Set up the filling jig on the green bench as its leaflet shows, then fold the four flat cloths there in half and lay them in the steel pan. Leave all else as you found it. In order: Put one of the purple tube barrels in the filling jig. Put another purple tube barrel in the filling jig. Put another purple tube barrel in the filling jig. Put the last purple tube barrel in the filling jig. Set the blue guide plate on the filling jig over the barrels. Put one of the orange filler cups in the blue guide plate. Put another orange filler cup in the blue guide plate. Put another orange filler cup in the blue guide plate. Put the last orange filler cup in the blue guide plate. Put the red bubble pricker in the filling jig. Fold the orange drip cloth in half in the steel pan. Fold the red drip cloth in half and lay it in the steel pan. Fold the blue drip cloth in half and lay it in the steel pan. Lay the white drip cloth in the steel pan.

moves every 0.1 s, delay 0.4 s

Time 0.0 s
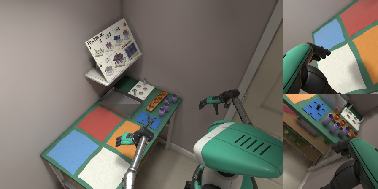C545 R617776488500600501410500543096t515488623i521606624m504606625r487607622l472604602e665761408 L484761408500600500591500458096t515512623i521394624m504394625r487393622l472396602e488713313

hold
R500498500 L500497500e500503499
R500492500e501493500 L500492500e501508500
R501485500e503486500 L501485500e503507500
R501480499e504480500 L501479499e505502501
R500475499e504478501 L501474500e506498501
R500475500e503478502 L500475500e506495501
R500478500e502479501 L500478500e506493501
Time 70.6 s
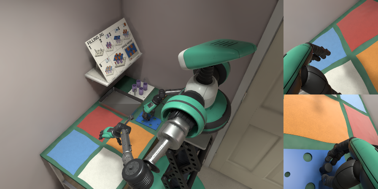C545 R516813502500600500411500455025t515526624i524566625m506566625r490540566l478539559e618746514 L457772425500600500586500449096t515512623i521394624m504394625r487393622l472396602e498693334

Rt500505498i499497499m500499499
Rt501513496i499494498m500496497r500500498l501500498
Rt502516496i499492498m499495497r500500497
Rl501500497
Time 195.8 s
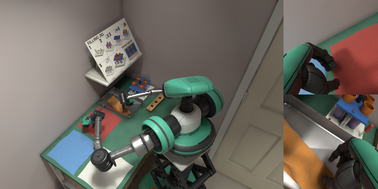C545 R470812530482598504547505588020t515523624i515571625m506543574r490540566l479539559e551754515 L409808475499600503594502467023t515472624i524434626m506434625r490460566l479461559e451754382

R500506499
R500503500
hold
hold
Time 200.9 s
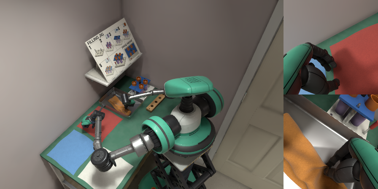C545 R472817532481598501545507589000t515540625i516554626m506545563r490543556l478542551e554757517 L409807475499600504594502467023t515472624i524434626m506434625r490460566l479461559e451754382

R506500508501497500500l500500501
R506499507501497500500
R504499505
R503500503500498500500
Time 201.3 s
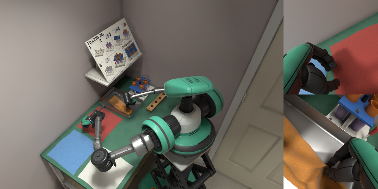C545 R475816535483598503541505591000t514540625i516555626m506544567r490541559l479540554e557756521 L409808475499600503594502467023t515472624i524434626m506434625r490460566l479461559e451754382

hold
hold
R500499500
hold
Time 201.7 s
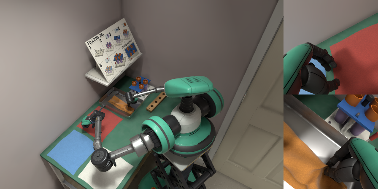C545 R477816538482598503537504593000t514540625i516555626m506544567r490541560l478540555e560756524 L409807475499600504594502467023t515472624i524434626m506434625r490460566l479461559e451754381

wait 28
Rt502506498i501493498m500500501r500500501
Rt502497500i500502500m500500503r500500502l500500502
R500499500t502486500i499515501m500500506r500501503l500499504
Rt502482499i499518500m500500506r500501503
Ri499516499r500500502l501499503
Rt500492499i499506498r500500502
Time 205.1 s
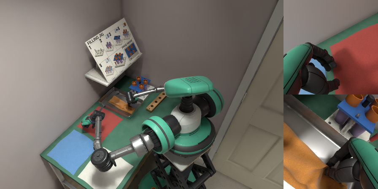C545 R478816539482598503536504593000t513540625i516554626m506544568r490541560l478540555e560756524 L409808475499600503594502467023t515472624i524434626m506434625r490460566l479461559e451754382

Ri500502499r500499501
Rr500499501
hold
Rr500499501
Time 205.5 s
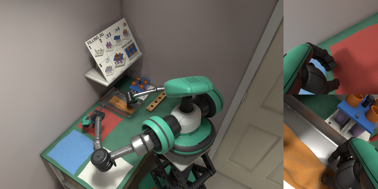C545 R478816539482598503536504593019t515523625i515571626m506544574r490542564l479539559e560756524 L409808475499600503594502467023t515472624i524434626m506434625r490460566l479461559e451754382

hold
R500499500
R500498500
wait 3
R501496500501500499500
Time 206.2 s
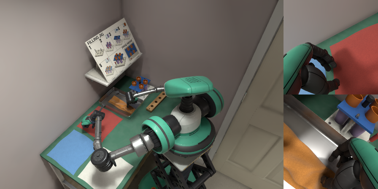C545 R478816539482598503536504593021t515522624i515572625m506544574r490540566l479539560e560756524 L409808475499600503594502467023t515472624i524434626m506434625r490460566l479461559e451754382

R500492500502500499500
R500489499503500499500
R500487499504500498500
R500486499504500498500
R500486499504500499500
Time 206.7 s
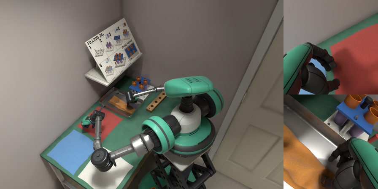C545 R478815539483599504536502593021t515522624i515572625m506544574r490540566l479539560e560756524 L409808475499600503594502467023t515472624i524434626m506434625r490460566l479461559e451754382

R500489499504500499500
R500492500
R500495500501500499500
hold
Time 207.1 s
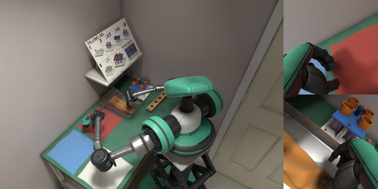C545 R478809539485598509536497593021t515522624i515572625m506544574r490540566l479539560e559753524 L409808475499600503594502467023t515472624i524434626m506434625r490460566l479461559e451754382

hold
hold
Lt500501500i500498500m500501500
Lt500509502i499488502m499507496
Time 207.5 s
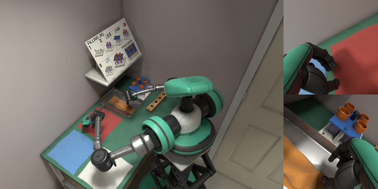C545 R478806538486598512536493593021t515522624i515572625m506544574r490540566l479539560e558752524 L409808475499600503594502467023t515472624i524434626m506434625r490460566l479461559e451754382

Lt500523502i498474502m499519478
Lt500533499i495470499m500520461
Lt500529497i495473496m501514461
Lt500519496i494484496m501503473
Lt500509498i495493498
Lm500500494
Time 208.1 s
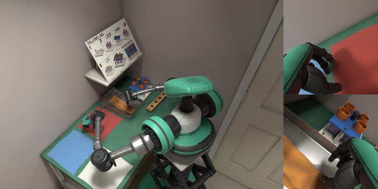C545 R478806538486598512536493593021t515522624i515572625m506544574r490540566l479539560e558752524 L409808475499600503594502467040t515487627i523415628m505449611r490460566l479461559e451754382

Li499500500
Rt500502500i500498500 Lt500489501i500505501
Rt500505499i500496499m500500499r500500499l500500499 L501499502500502500500i500510502
R500499499t500502500i500498500m500499500r500500501l499500500 L502499504501503500500t500488501i500511501
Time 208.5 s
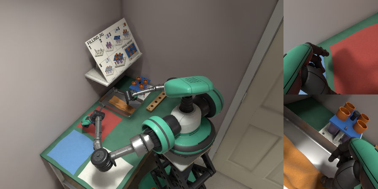C545 R478806538486598512536493593021t515522624i515572625m506544574r490540566l479539560e558752524 L409807475499600503594502467072t515512623i516394624m506456576r490460566l479461559e451754382

R501499498500499500500t500501500m500499500r500500501l499500500 L502499506502504500500t500489500i500513500
R501499496500498501500t500504499i500496499m500500499r500500499l500500499 L503499507501505500500t500487500i500511500
R501500496t500499500i499500500m500501500r499500500l501500500 L504498509501506500500t500488500i500512500
R501500496501498501500t500503500i500497500m500501499r500500499l501500500 L504498511502508500500t500488500i500512500
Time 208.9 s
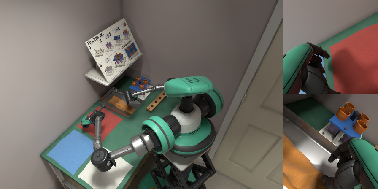C545 R478806538486598512536493593017t515524624i516569625m506544574r490540565l479539559e558752524 L410807476499600504594502465058t515502624i515402625m506456574r490460566l479461559e451754382

R502499496t500499501i500501501m500500501r500500501e503497503 L504498513503509501500t500489500i500512500
R502499495500497501500t500502500i500498500 L505498515503510501500t500491500i500512500
R502499494500497501500t500507499i500493499m500500498r500500498l500500498 L506498516503512501500t500492500i500505500
R502499493500497501500t500500501i499500500m500500501r499500500l500500501 L507497517504513501500t500498500i500505500
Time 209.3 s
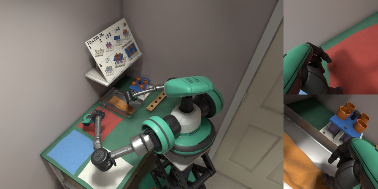C545 R478806537485598512534493594015t515526624i515568625m506543574r490540566l479539559e559752525 L411807479500600506591503458036t515488624i515417625m506456574r490460566l479461559e451754382

R502499493500497501500t500498500m500500501r500500501l500500501 L507497518504513500500t500497500i499504500
R502499493500496501500r500500501 L506497519504513500500i500504499
R502499493500496501500t500498500i500501500 L506497519504513501500t501488497i501512497m500500498r500500498l500499499
R502499493500497501500 L507497519504513501500t500498500i500502500m500499500r500500501l500499500
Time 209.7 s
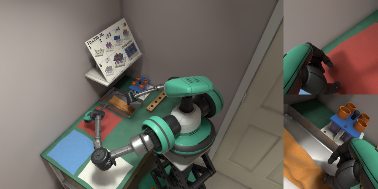C545 R479806535483598512530493595009t515529624i515564625m506543573r490540565l479539558e560752526 L413806486500600510582506443019t515477624i515429626m506457574r490460566l479461559e451755384

R502499493500497501500 L507498519504513500500t501493498i501507498m500500499r500500499l500500499
R501499493501497501500 L506498519504513500500t499504501i499495501m500500501r500500501l500500501
R501499493501497500500 L506498519504513500500t500503501
R501499492500497500500 L506498518504513500500
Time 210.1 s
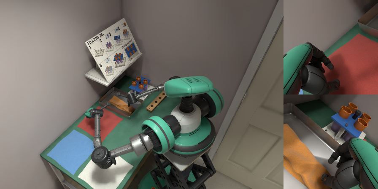C545 R479805531481597512525493597015t515526624i515567625m506543574r490540566l479539560e562752527 L416805495501599515569510428009t515471623i516437624m506457573r490460565l479461559e451757387

R501499493500497501500 L507498518504513500500
R501500493500497501500 L507499518505513500500
R501500493500497501500 L507500518505513499500
R500500493 L506499518504513499500e500503516
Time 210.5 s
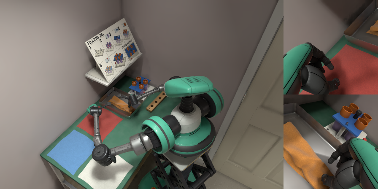C545 R480805528480597512520493598015t515526624i515567625m506543574r490540566l479539560e563752528 L418805504505598520553514417012t515473624i515434625m506456574r490460566l479461559e450759391

R499500494500499500500 L506498518504513499500e500503518
R499500495499498499500 L506500518504513499500e502505519
R499500495 L506500518504513500500
R499501496 L506499518504513500500
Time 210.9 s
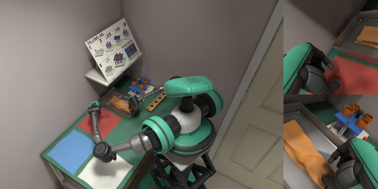C545 R480805525478597511516493598015t515526624i515567625m506543574r490540566l479539560e564753529 L421804512510596524536519409014t515474624i515433625m506456574r490460566l479461560e451761397

R499502496499500499500 L506499518504513499500
R499502498499500498500 L507499519504513499500
R498502499499501498500 L508500520504513500500
R498503499499501498500 L510501521503511500500
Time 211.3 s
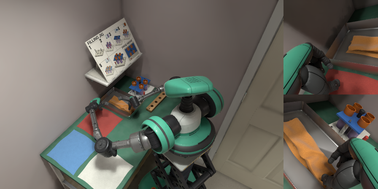C545 R480805523478597509514494599015t515526624i515567625m506543574r490540566l479539560e564753528 L424804520516595527517524405014t515474624i515433625m506456574r490460566l479461560e451763406

R499503499498501498500 L512503522500509500500
R499503500498501498500 L514504524499508500500
R499503500499502498500e495497497 L515505524499507501500
R499503501499502498500 L515505522498505502500
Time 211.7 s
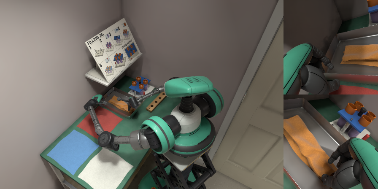C545 R479807522481598508515495599015t515526624i515567625m506543574r490540566l479539560e562753527 L427804529523593529499530405014t515474624i515433625m506456574r490460566l479461560e454765418

R498502501499501498500 L513505519497503503500
R499502500498501498500 L512505517497502504500
R499502500499501498500 L510505515497501504500
R499502501499501499500 L509506512497500504500
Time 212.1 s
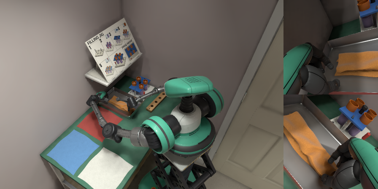C545 R479808522484599506517496598015t515526624i515567625m506543574r490540566l479539560e560753525 L433807539526593525488528405014t515474624i515433625m506456574r490460566l479461560e458764433

R500502500499501499500 L507505509497499505500
R500501500 L506504507498499504500
L505502505499499502500
L503501503499499501500
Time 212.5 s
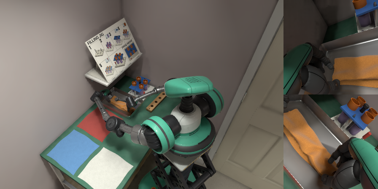C545 R478809522487599505518498598015t515526624i515567625m506543574r490540566l479539560e559753524 L438809546522596519484523404014t515474624i515433625m506456574r490460566l479461560e462761443

hold
hold
hold
R500502500500500499500 L500501499499500500500
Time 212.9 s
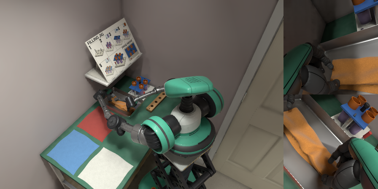C545 R478810522488599504519498598015t515526624i515567625m506543575r490540566l479539560e558753524 L440811549517597517484519403014t515474624i515433625m506456574r490460566l479461560e464760445

R500505500 L500503498498501500500
R500507499500500499500 L499505497497501499500
R500508500500500499500 L499506496497500498500
R500508500 L499507496497500499500
R500508500 L500508497
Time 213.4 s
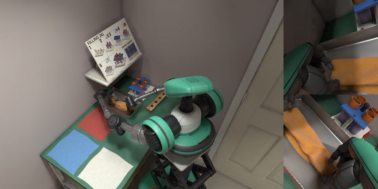C545 R478810522489599504519498598015t515526624i515567625m506543574r490540566l479539560e558753523 L440811549517597516484518403014t515474624i515433625m506456574r490460566l479461560e464760446

R500506500 L500506499499500500500
R501505500 L499505499
L500502500
R500501500
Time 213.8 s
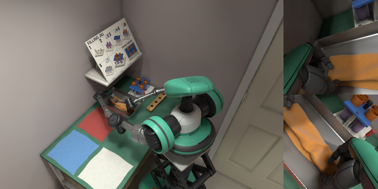C545 R478814522490599504519498598015t515526624i515567625m506543575r490540566l479539560e558755522 L439814547519598511484515402014t515474624i515433625m506456574r490460566l479461560e466759448

hold
hold
Rt500503500i500498500 Lt500496500i500501501
Rt500506500i500495500 L500500500t500494500i500503501
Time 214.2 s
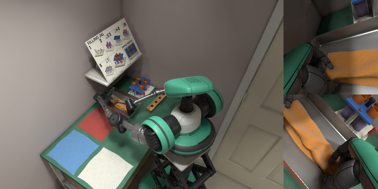C545 R478816522490599504519498598015t515526624i515567625m506543574r490540566l479539560e558756522 L439816547519598511484514402014t515474624i515433625m506456574r490460566l479461560e467759449

Lt500494500i500504500
Rt500505500i500495500 Lt500495500i501507500
Rt500504500i501495500 Lt500495500i501507500
Rt500504500i501495500 Lt500495500
Rt500504500i501495500 Lt500495500i501507500
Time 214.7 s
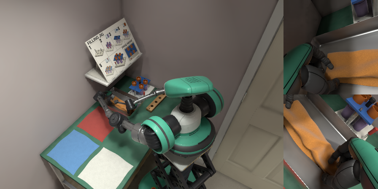C545 R478816522490599504519498598011t515528624i515566625m506543574r490540566l479539560e558756522 L439816547519598511484514402011t515471625i515434626m506456574r490460566l479461560e467759449

Rt500505500i500495500 Lt500495500i501507500
Rt500505500i500495500 Lt500495500i501507499
Rt500505500i500495500 Lt500494500i501508498
Rt500505500i501495500 Lt500492499i501508498
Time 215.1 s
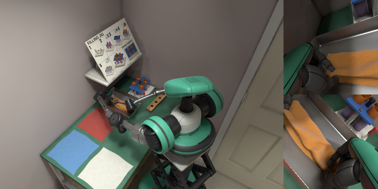C545 R478816522490599504519498598003t515534624i516559626m506543574r490540566l479539560e558756522 L439816547519598511484514402001t515465625i516441626m506456574r490460566l479461560e467759449

Rt500506500i501494499 Lt500492499i500503499
Rt500508499i501493498 Lt501492497i501508497
Lt501487496i501513496m500500498r500500498l500500498
Rt500507497m500500499 Lt501485494i502515495m500500497r500500497l501500497
